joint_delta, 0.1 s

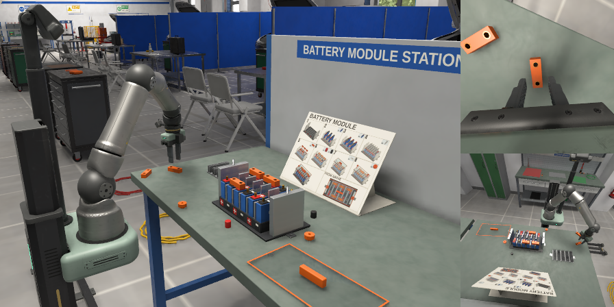R joints -16 30 29 98 -17 57 -64, 453 322 61, 0 0 -100, 90 43 0, 38. Torso joints 446. Base. Camera -237 -1271 634, 50 81 -31, 85 -53 -2

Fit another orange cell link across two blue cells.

R497508497505495489503500 B500500500
